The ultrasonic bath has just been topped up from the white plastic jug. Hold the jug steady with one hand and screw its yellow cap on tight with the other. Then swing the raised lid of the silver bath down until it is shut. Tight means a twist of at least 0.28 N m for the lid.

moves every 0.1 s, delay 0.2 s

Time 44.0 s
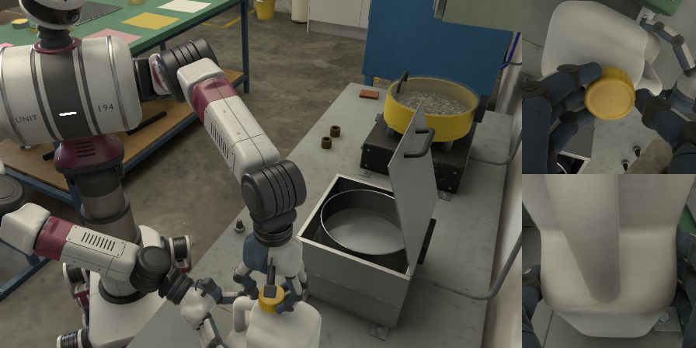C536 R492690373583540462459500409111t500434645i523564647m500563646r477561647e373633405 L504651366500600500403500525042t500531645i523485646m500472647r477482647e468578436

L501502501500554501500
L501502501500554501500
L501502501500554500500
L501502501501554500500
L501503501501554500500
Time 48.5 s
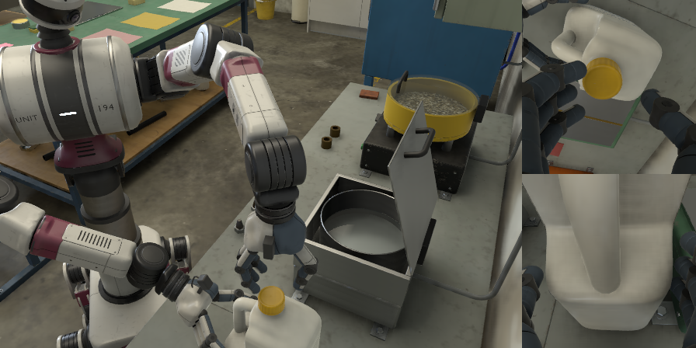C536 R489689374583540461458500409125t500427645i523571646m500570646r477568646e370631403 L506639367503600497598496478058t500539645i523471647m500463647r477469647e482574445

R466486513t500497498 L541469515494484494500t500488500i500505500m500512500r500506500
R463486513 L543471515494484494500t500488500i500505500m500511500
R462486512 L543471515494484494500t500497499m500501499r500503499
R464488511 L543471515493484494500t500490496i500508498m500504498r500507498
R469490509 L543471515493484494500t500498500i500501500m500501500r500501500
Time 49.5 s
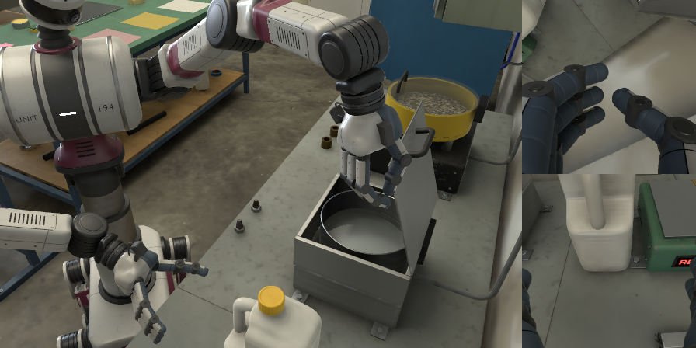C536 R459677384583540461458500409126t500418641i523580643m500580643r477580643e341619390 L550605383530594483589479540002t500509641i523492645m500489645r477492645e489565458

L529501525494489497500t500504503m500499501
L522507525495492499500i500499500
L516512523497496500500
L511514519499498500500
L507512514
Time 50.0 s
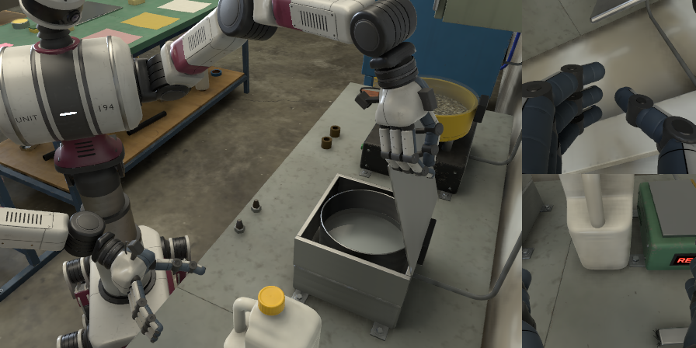C536 R458677384583540461458500409126t500418641i523580643m500580643r477580643e340618390 L568602396539590479577481561011t500515645i523487647m500487647r477487647e496561470

L503506508
L501502503
hold
hold
L494503503
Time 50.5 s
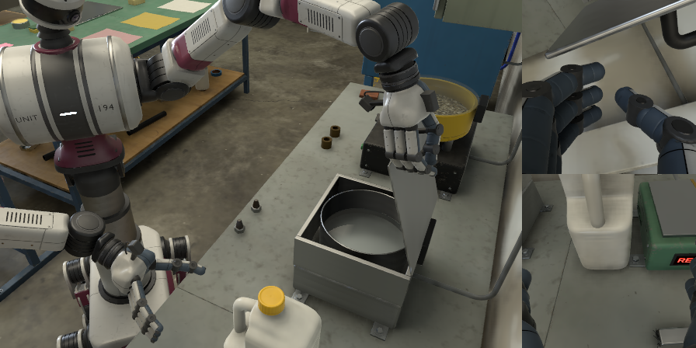C536 R458677384583540461458500409126t500418641i523580643m500580643r477580643e340618390 L571606401539590479576481562011t500515645i523487646m500487647r477487647e497559474

L487506507
L483507510
L481508511
L480508511
L479509511i500499500
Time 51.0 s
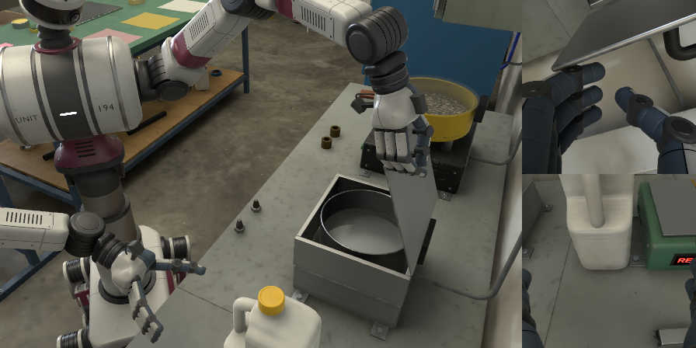C536 R458677384583540461458500409126t500418641i523580643m500580643r477580643e340618390 L567608404539590479576481562011t500515645i523487646m500487647r477487647e495554479

L477512512
L475516514
L472520516501500501500i500498501e489487515
L471525516e489489513
L472528516
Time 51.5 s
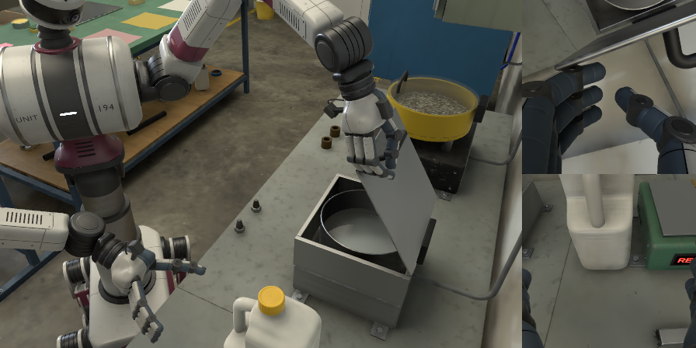C536 R458677384583540461458500409126t500418641i523580643m500580643r477580643e340618390 L555615410539590479576481562011t500515645i523487646m500487647r477487647e489546487

L473530515
L475533514
L478535512
L481537511
L483538509
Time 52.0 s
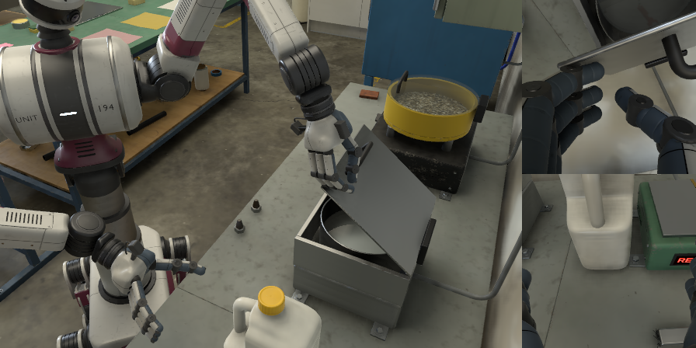C536 R458677384583540461458500409126t500418641i523580643m500580643r477580643e340618390 L540630418539590479577481562011t500515645i523487647m500487647r477487647e481541490

L486539508
L488539507i500499500
L492536505501500501500
L495531503
L497524502
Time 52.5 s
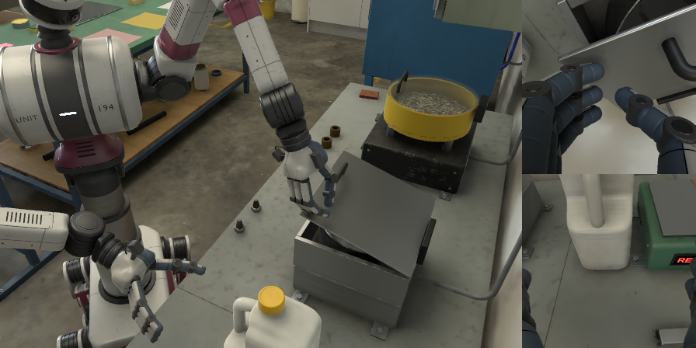C536 R458677384583540461458500409126t500418641i523580643m500580643r477580643e340618390 L532651423538590479577482562011t500515645i523487647m500487647r477487647e476542479

L498518502
L499511501
L500507500
L500505500
L500504500
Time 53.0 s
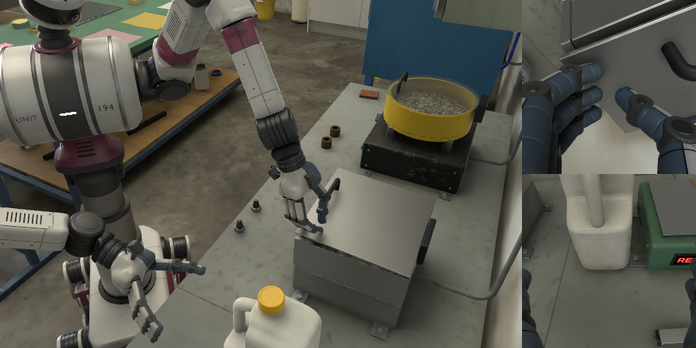C536 R458677384583540461458500409126t500418641i523580643m500580643r477580643e340618390 L530663424537591480577482561011t500515645i523486647m500487647r477487647e475546469

L500503500
L500503500
L500504500
L500504500
L500503500
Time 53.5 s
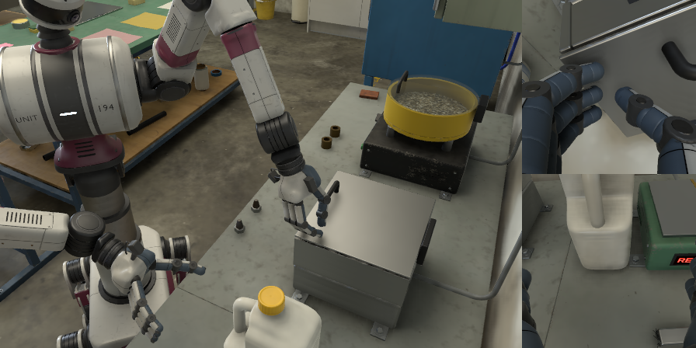C536 R458677384583540461458500409126t500418641i523580643m500580643r477580643e340618390 L530665424537591480577482561011t500515645i523486647m500487647r477487647e475547467

hold
hold
L500491501i500498502
L499478502t500504500i500493502m500496500r500496500
L496466503t500512500i500487500m500488500r500487500
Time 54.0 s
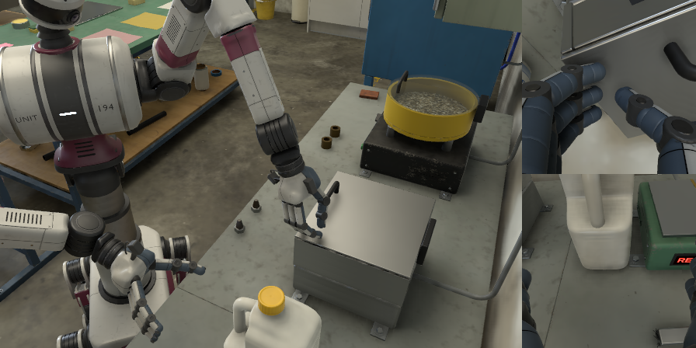C536 R458677384583540461458500409126t500418641i523580643m500580643r477580643e340618390 L530665424537591480577482561011t500515645i523487646m500487647r477487647e475548467

L492460504t500520499i500481499m500480500r500480499
L489459505t500526499i500477499m500476500r500477500
L488463506t500528500i500474500m500473500r500473500
L489470505t500524500i500477500m500477500r500477500
L492479504
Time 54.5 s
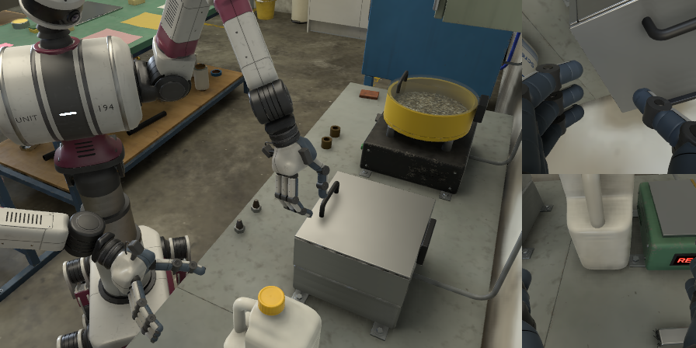C536 R458677384583540461458500409126t500418641i523580643m500580643r477580643e340618390 L526646426538590480577482561053t500536645i523465647m500465647r477465647e473539483

L496489502
hold
hold
hold
hold
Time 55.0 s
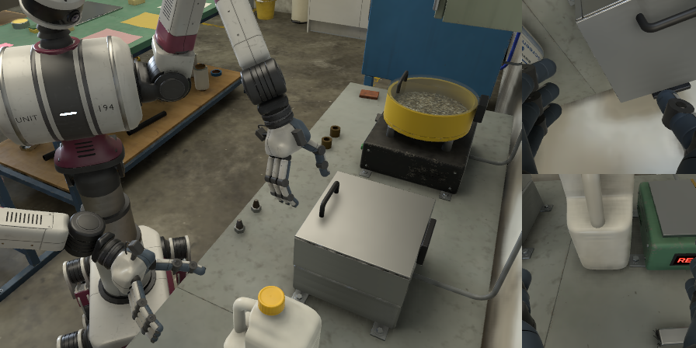C536 R458677384583540461458500409126t500418641i523580643m500580643r477580643e340618390 L523638427538591480577482561091t500555645i523446647m500446647r477447647e469535491

hold
hold
hold
hold
hold
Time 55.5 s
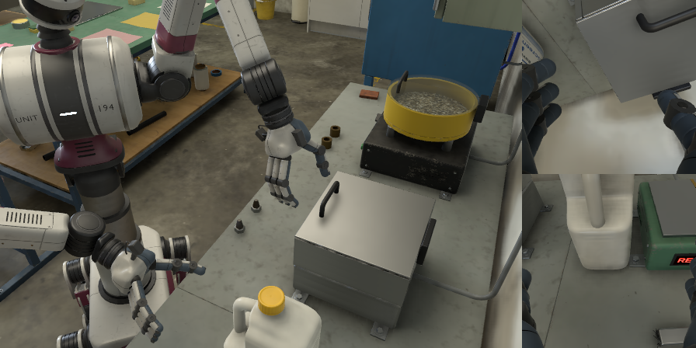C536 R458677384583540461458500409126t500418641i523580643m500580643r477580643e340618390 L523639427538591480577482561092t500555645i523446647m500446647r477446647e469535491

hold
hold
hold
hold
hold
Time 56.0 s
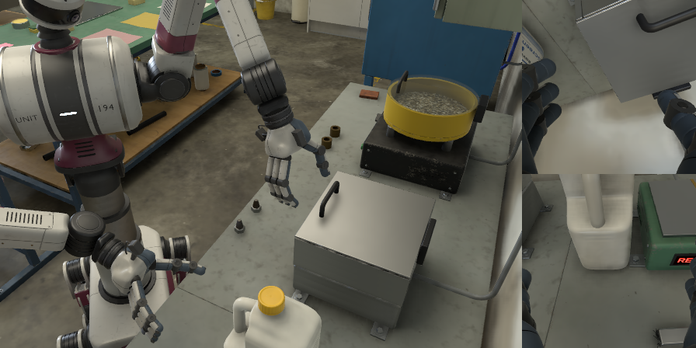C536 R458677384583540461458500409126t500418641i523580643m500580643r477580643e340618390 L523639427538591480577482561092t500555645i523446647m500446647r477446647e469535491

done
